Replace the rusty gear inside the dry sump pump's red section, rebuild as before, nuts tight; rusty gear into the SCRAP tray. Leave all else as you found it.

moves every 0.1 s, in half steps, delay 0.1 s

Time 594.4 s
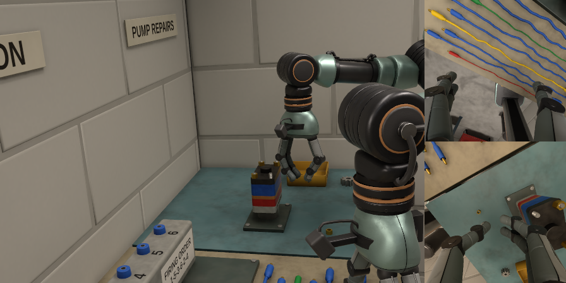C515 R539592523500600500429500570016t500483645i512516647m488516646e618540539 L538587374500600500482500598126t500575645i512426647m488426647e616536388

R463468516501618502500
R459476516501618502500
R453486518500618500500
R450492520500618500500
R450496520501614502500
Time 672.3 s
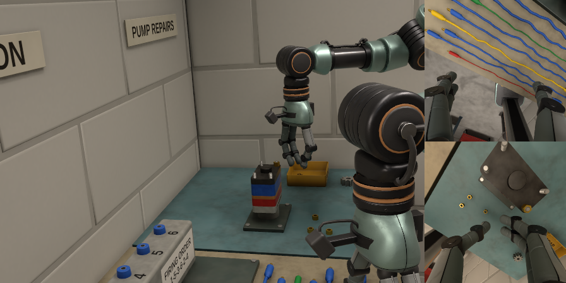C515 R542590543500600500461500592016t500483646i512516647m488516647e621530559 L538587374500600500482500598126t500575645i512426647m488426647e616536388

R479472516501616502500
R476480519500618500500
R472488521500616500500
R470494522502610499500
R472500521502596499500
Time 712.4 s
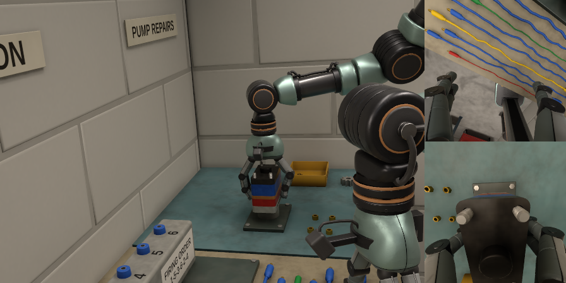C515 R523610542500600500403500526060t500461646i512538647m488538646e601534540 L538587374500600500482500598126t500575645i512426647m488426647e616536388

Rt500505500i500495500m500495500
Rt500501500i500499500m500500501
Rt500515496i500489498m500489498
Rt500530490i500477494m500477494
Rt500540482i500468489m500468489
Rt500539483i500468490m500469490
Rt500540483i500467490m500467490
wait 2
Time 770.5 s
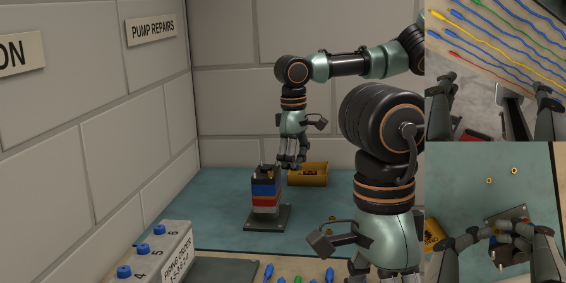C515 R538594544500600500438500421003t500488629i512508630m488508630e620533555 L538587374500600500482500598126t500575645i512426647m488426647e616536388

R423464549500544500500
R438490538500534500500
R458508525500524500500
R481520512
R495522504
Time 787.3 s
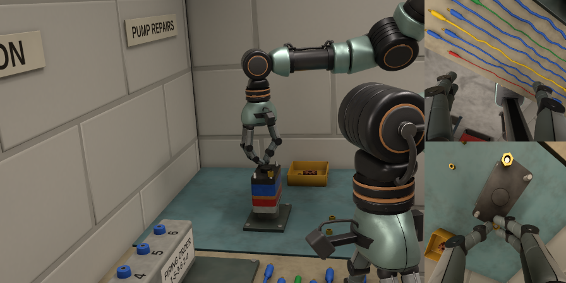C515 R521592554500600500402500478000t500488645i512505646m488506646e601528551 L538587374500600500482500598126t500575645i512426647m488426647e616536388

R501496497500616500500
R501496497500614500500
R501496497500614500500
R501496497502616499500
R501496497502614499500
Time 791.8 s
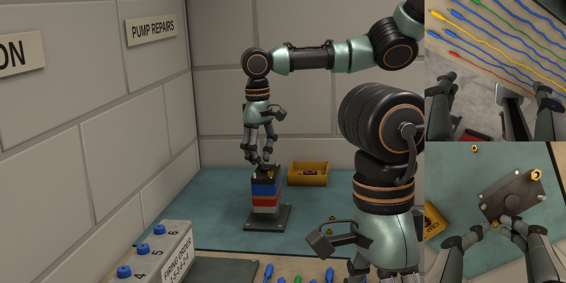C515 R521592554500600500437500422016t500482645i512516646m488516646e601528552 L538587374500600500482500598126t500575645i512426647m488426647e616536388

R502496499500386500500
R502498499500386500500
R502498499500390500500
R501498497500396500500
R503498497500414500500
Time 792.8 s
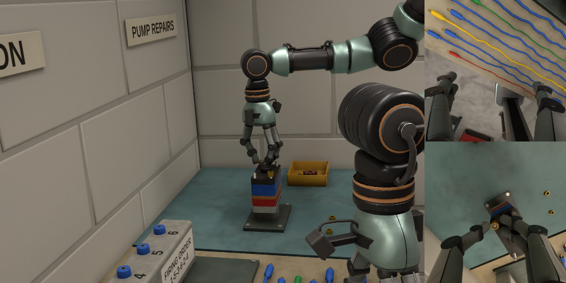C515 R521592554500600500575500434016t500482645i512516646m488516646e601528551 L538587374500600500482500598126t500575645i512426647m488426647e616536388

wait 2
Rt500504500i500496500m500496500
Rt500505500i500495500m500495500
Rt500505500i500495500
R504496498500502500500t500502500i500495500m500495500
R504496498500504500500t500499500i500495500m500495500
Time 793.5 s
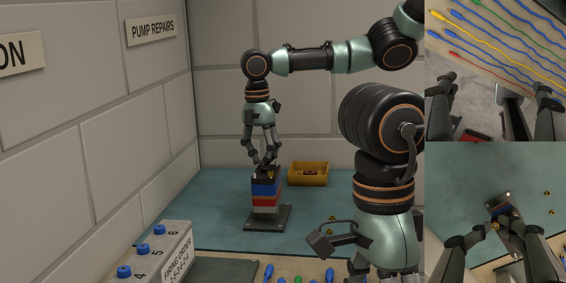C515 R521592554500600500575500434008t500486646i512511647m488511647e601528551 L538587374500600500482500598126t500575645i512426647m488426647e616536388

R504498498500510500500i500495500m500495500
R504498498500538500500i500495500m500495500
R504498498501570502500t500506498i500497499m500498499
R502498499501596502500t500511496i500495497m500495497
R502498499500608500500t500515494i500493496m500492496
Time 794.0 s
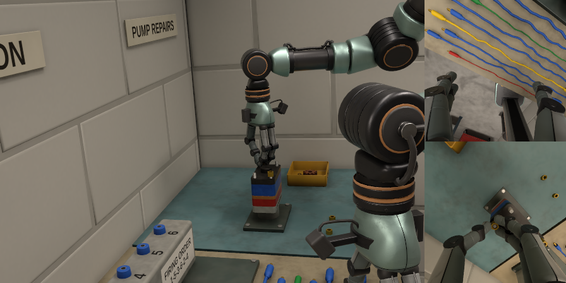C515 R521592554500600500546500411004t500486646i512506647m488507647e601528551 L538587374500600500482500598126t500575645i512426647m488426647e616536388

R504496498500614500500m500492495
R503496497500614500500i500493497m500491496
R503496497500614500500
R503496497500616500500
R503496497500614500500
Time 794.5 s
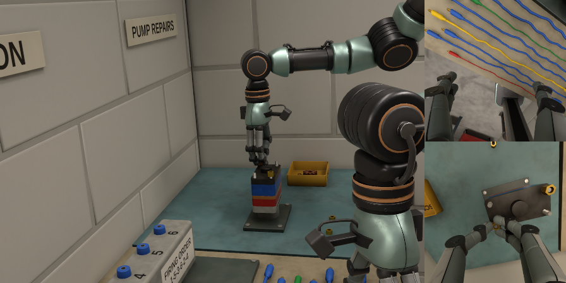C515 R521593555500600500445500417001t500488645i512505646m488506646e601528551 L538587374500600500482500598126t500575645i512426647m488426647e616536388

R503496497501614502500
R503496497501616502500
R503496497500614500500
R503496497500616500500
R501496497500618500500
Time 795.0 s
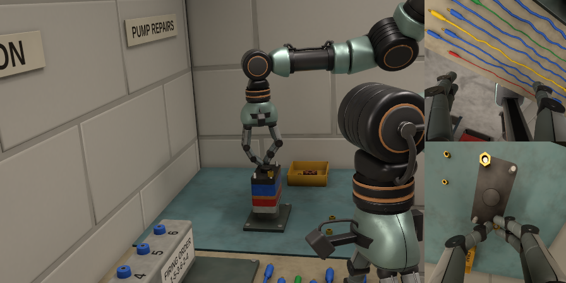C515 R521593554500600500402500519000t500488645i512505646m488507646e601528551 L538587374500600500482500598126t500575645i512426647m488426647e616536388

R501496497500614500500
R501496497500614500500
R501496497501616502500t500511496i500495498
R502496499501616502500t500512494i500494497m500490495
R502496499500614500500t500512495
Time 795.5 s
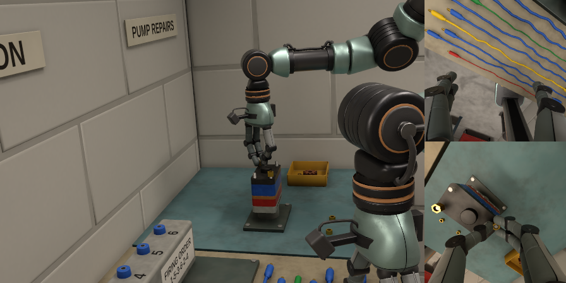C515 R521593554500600500459500591000t500489645i512505646m488507646e601528551 L538587374500600500482500598126t500575645i512426647m488426647e616536388

R502496499500616500500t500510496m500491496
R502496499500614500500t500512495m500490496
R504496498500614500500t500508497i500496499m500493497
R504496498500616500500
R504496498502614499500i500496498
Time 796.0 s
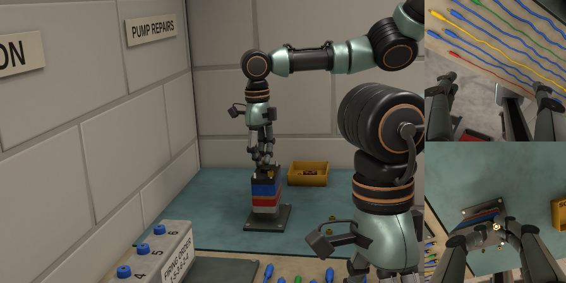C515 R521593554500600500560500580001t500489645i512506646m488507646e601528551 L538587374500600500482500598126t500575645i512426647m488426647e616536388

R504496498502604499500t500509496i500494497m500491496
R504498498500588500500t500511495
R504498498500554500500t500512494i500493497m500490495
R504496498500518500500
hold
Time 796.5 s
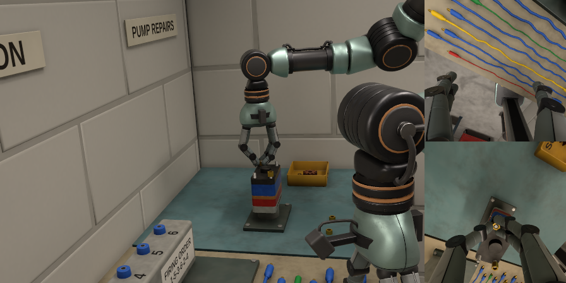C515 R521593554500600500598500519000t500489645i512506646m488506646e601528551 L538587374500600500482500598126t500575645i512426647m488426647e616536388

hold
R506494498t500506498i500497499m500495498
R506492498500492500500t500500501i500499500m500500501
R504490498500462500500t500499500i500502500m500502500
R503490497500430500500t500498499i500503500m500503500
R503492497500406500500t500497499i500504500m500504500
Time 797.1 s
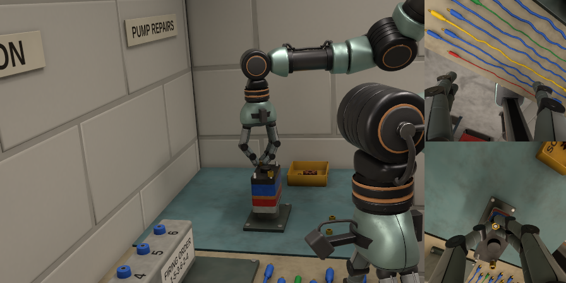C515 R521592554500600500595500530004t500486646i512507646m488507647e601528551 L538587374500600500482500598126t500575645i512426647m488426647e616536388

R503494497500392500500t500496500i500507500m500507500
R504498498500384500500t500496500i500508500m500507500
R504498498500386500500t500499500i500505500m500505500
R504498498500386500500
R504498498498388501500
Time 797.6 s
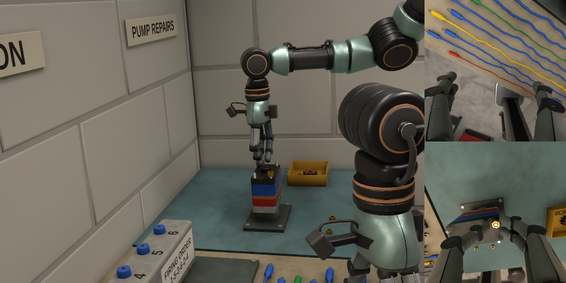C515 R521592554500600500528500596017t500482646i512516646m488515646e601528551 L538587374500600500482500598126t500575645i512426647m488426647e616536388

R504498498498388501500
R503496501500386500500
R503496501500384500500
R502498499500386500500
R504498498500386500500
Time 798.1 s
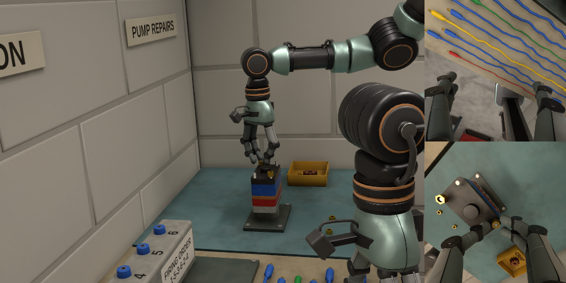C515 R521591554500600500430500572017t500483646i512516647m488516647e601528552 L538587374500600500482500598126t500575645i512426647m488426647e616536388

R504498498500384500500
R503496501500384500500
R503496501500388500500
R502498499500386500500
R502498499500386500500
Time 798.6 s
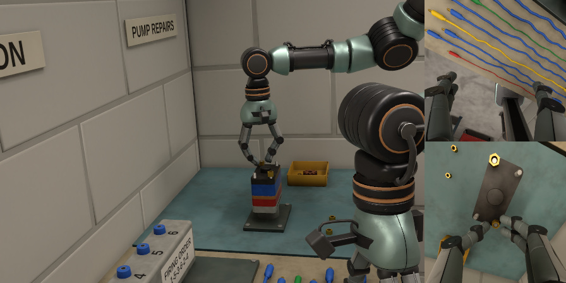C515 R521591554500600500403500474017t500483646i512516647m488516647e601528552 L538587374500600500482500598126t500575645i512426647m488426647e616536388

R502498499500386500500
R502496499500384500500
R502496499500386500500
R502496499500386500500
R502498499500386500500
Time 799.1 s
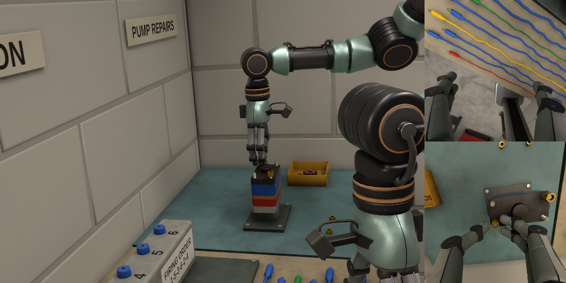C515 R521592554500600500476500403017t500483646i512516647m488516647e601528552 L538587374500600500482500598126t500575645i512426647m488426647e616536388

R501498497500390500500
R501498497500398500500
R504498498500410500500
R504500498500442500500
R502504499500470500500
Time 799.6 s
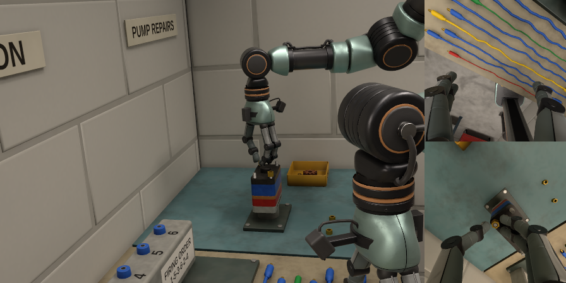C515 R521592554500600500566500425017t500483646i512516647m488516647e601528551 L538587374500600500482500598126t500575645i512426647m488426647e616536388

R502504499500488500500
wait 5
R502498499
hold
hold
R502498499500504500500t500505500i500495500m500495500
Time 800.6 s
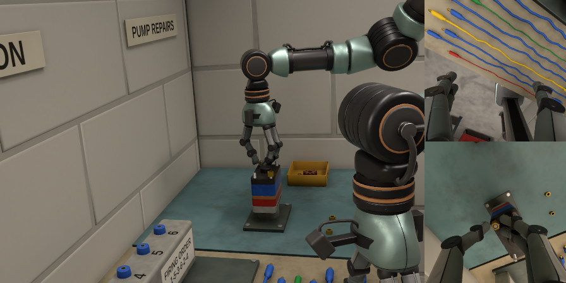C515 R521593554500600500576500435017t500483646i512516647m488516646e601528551 L538587374500600500482500598126t500575645i512426647m488426647e616536388

R502498499500508500500
R502498499500508500500t500505500i500495500m500495500
Rt500501500i500495500m500495500
R504498498500504500500i500495500m500495500
R504498498500510500500i500495500m500495500
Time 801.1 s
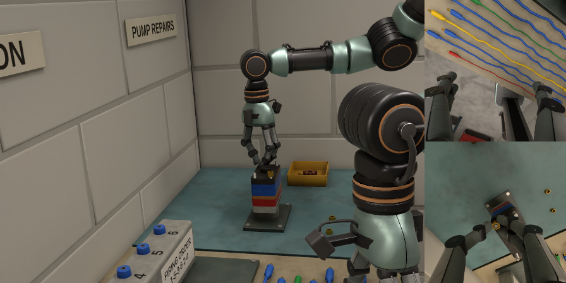C515 R521593555500600500573500431006t500486646i512510647m488510647e600528551 L538587374500600500482500598126t500575645i512426647m488426647e616536388

R502498499501538502500i500499500m500495500
R502498499501570502500t500506498i500497499m500497499
R503498501500594500500t500511496i500494497m500495497
R503498501500606500500t500515494i500491496m500493496
R504498498500612500500t500509496i500494497m500495497
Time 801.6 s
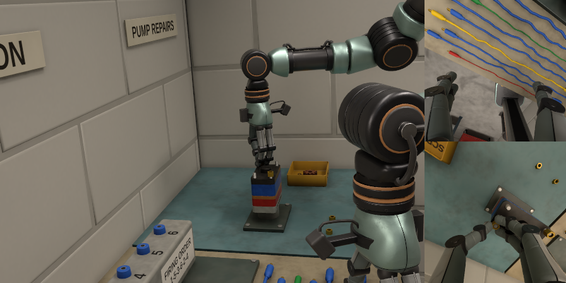C515 R521593555500600500524500403002t500488645i512507646m488507646e601528551 L538587374500600500482500598126t500575645i512426647m488426647e616536388

R503496497500612500500t500509496i500494497m500494497
R503496497500616500500t500508496
R503496497501616502500t500510496m500493497
R503496497501614502500t500511495i500493497
R503496497500614500500t500512494m500492496
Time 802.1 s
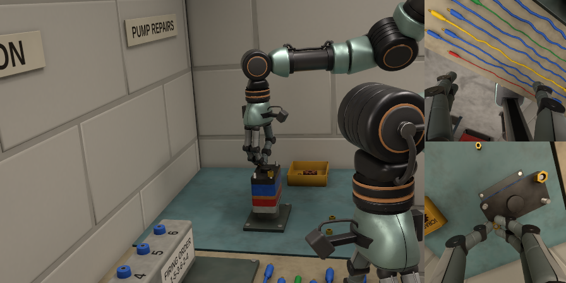C515 R521593555500600500427500432001t500488645i512507646m488506646e601528551 L538587374500600500482500598126t500575645i512426647m488426647e616536388

R502496495500612500500i500492496
R501498493498614501500
R500498496500616500500
R500496496500614500500
R500496496501616502500
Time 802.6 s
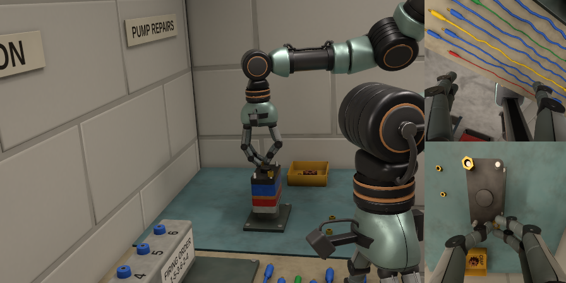C515 R522593555501600500405501531000t500489645i512508646m488502644e601528551 L538587374500600500482500598126t500575645i512426647m488426647e616536388

R498498496501614502500
R499496498501614502500
R499496498500616500500
R497498499500616500500
R497496499501614502500
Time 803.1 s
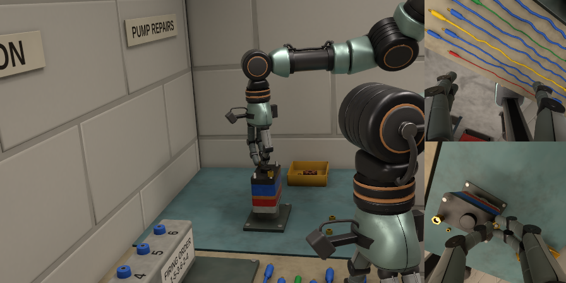C515 R522593554501600500481500598000t500489645i512508646m488502644e601528551 L538587374500600500482500598126t500575645i512426647m488426647e616536388

R498496501501614502500
R499496503500616500500
R501496502500616500500
R501496502503610501500
R501496502502604499500
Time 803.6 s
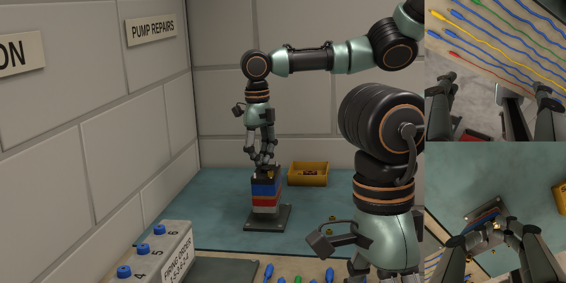C515 R521593554500600500576500565000t500489645i512508646m488502644e601528551 L538587374500600500482500598126t500575645i512426647m488426647e616536388

R503496501500588500500
R503496501500554500500
hold
hold
hold
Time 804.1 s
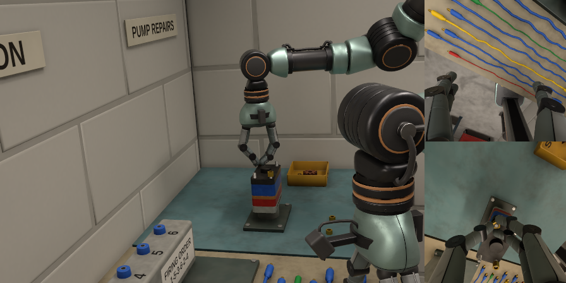C515 R521593554500600500598500518000t500489645i512508646m488502644e600528551 L538587374500600500482500598126t500575645i512426647m488426647e616536388

Rt500506498i500495498m500498499
R504492500501492502500t500501500i500499500m500499500
R504490500501462502500t500499500i500502500m500502500
R503490501500430500500t500498499i500503499m500503500
R503494501500406500500t500497499i500503499m500505500
R504498498500394500500t500497500i500504500
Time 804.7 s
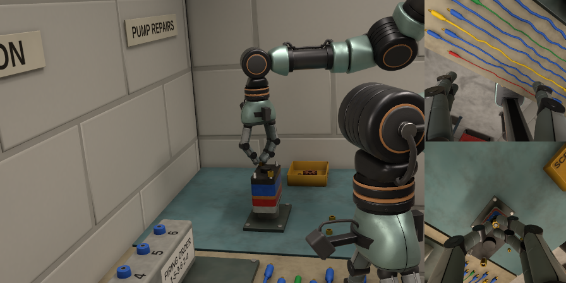C515 R521592554500600500586500552004t500486645i512511646m488504643e601528551 L538587374500600500482500598126t500575645i512426647m488426647e616536388

R504498498500386500500t500498500m500504501
R502498499500384500500t500501500m500504501
R504498498500384500500t500500501i500502500m500506501
R503498497500386500500t500499500m500507502
R504498498500384500500
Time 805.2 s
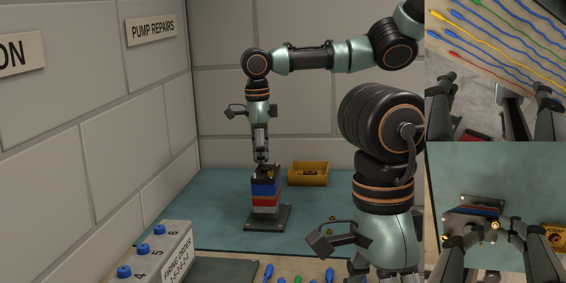C515 R521592554500600500497500600011t500485645i512514646m488510644e601528552 L538587374500600500482500598126t500575645i512426647m488426647e616536388

R504496498500388500500t500499500m500504502
R504496498500386500500i500501500
R502498499500386500500
R502498499500386500500m500501500
R502498499500384500500
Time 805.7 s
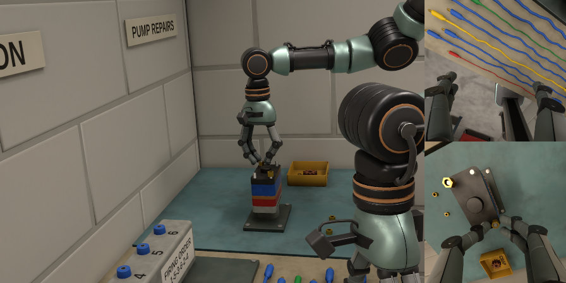C515 R521592554500600500412500547015t500483645i512516646m488515647e601528552 L538587374500600500482500598126t500575645i512426647m488426647e616536388

R504496498500386500500
R504496500500388500500
R503498501500386500500
R502498499500384500500
R502498499500384500500
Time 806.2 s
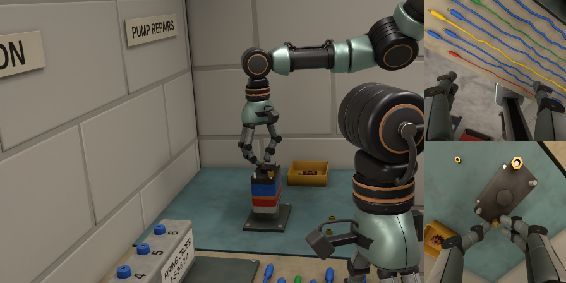C515 R521592555500600500416500446016t500483645i512516646m488516646e601528552 L538587374500600500482500598126t500575645i512426647m488426647e616536388

R502496499500384500500
R502496499500386500500
R502498499500388500500
R502498499500386500500
R502498499500386500500
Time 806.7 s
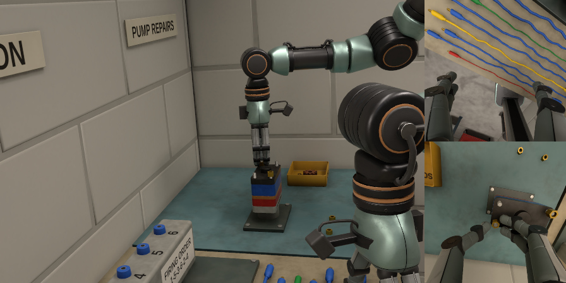C515 R521592555500600500507500400016t500483645i512516646m488516646e601528552 L538587374500600500482500598126t500575645i512426647m488426647e616536388

R501496497500396500500
R501498497500412500500
R502500499501442502500
R504504498501470502500
R504502498500488500500
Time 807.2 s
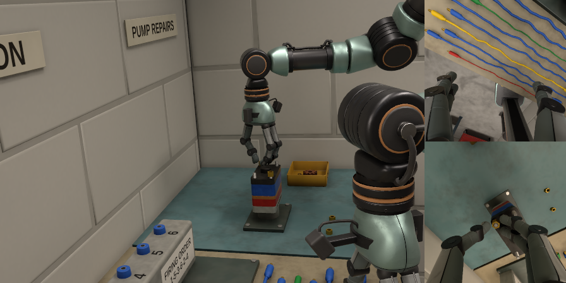C515 R521592555500600500573500432016t500483645i512516646m488516646e601528551 L538587374500600500482500598126t500575645i512426647m488426647e616536388

hold
hold
R502498499500514500500t500505500i500496500m500495500
R502498499500528500500
R502498499500522500500t500505500
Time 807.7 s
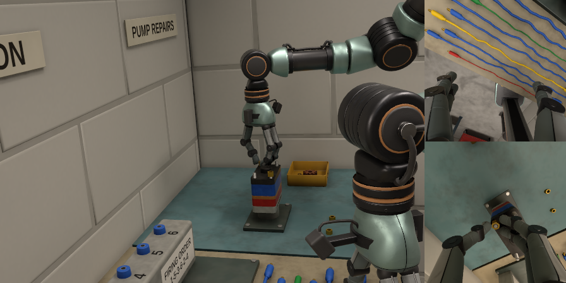C515 R521593555500600500571500429011t500486645i512514646m488514646e601528551 L538587374500600500482500598126t500575645i512426647m488426647e616536388

R504498498500510500500t500499500i500496500m500495500
R504498498500504500500t500499500i500496500m500495500
R504498498500508500500i500496500m500495500
R504498498501536502500i500496500m500495500
R502498499501568502500i500496500
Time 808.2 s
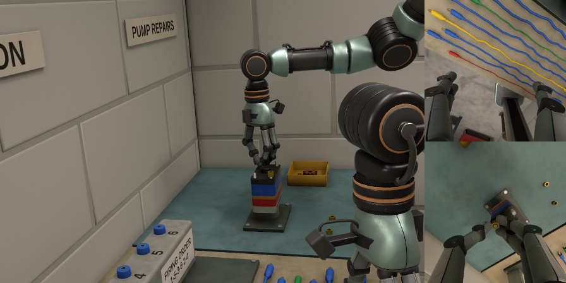C515 R521593554500600500561500421006t500485646i512509646m488507647e600528551 L538587374500600500482500598126t500575645i512426647m488426647e616536388

R503498501500594500500t500504499i500499500m500499500
R503498501500606500500t500509496i500497498m500496497
R503498501500610500500t500513494i500493496m500492495
R504498498500612500500t500513494i500492496m500491495
R504496498500614500500m500491496
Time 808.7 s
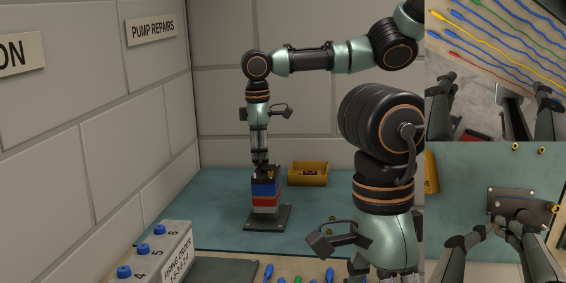C515 R521593555500600500474500403001t500488645i512507646m488506646e601528551 L538587374500600500482500598126t500575645i512426647m488426647e616536388

R503496497500612500500
R503496497500614500500
R503496497500614500500
R501496497500614500500
R501496497500612500500
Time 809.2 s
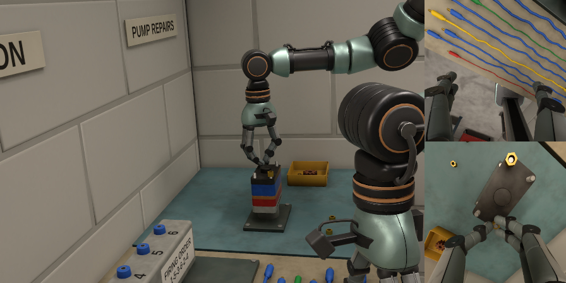C515 R521593555500600500404500473001t500488645i512506645m488506646e601528551 L538587374500600500482500598126t500575645i512426647m488426647e616536388

R501496497500614500500
R501496497501614502500
R501496497501612502500
R501496497500612500500
R501496497500614500500
